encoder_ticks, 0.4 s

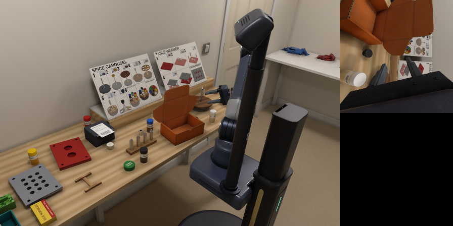R joints 68 33 108 71 78 -60, 377 -232 175, 82 46 -35, 22 31 92, 54. Torso joints 519. Base. Camera -453 969 902, 59 -63 -50, -71 -70 5
2822,2424,3280,2860,2939,1364,54,519,0,0,2048

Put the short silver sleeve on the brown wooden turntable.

2715,2278,3363,2735,2930,1369,54,519,0,0,2048
